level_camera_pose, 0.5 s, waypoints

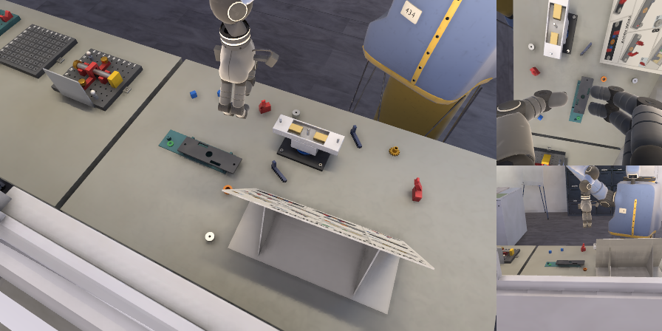R -51 626 567, 1 100 0, -31 0 -95, 33, tips 0 -30 158, 15 26 160, -15 26 160. Base. Camera 1746, -5 85 52, 100 6 0
R487657392501600500469500405033t500500500i500500500m500500500 B500500500

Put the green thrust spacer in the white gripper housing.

R446680404500600500441500420032t500502500
